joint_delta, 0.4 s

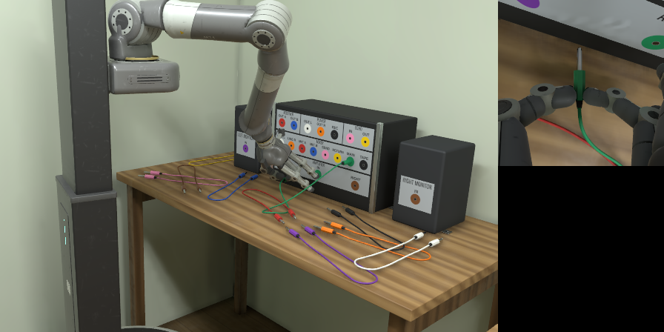R joints 53 85 40 119 21 -43 11, 578 -6 55, 56 16 -81, 43 -90 12, 7, tips 0 -18 158, 30 100 174, 0 13 160, -30 107 170. Torso joints 983. Camera -419 -1528 599, 47 84 -27, 88 -48 3

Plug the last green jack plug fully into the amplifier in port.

R585430532613528479538493t500519486i500495501m500471479r500492505 T504
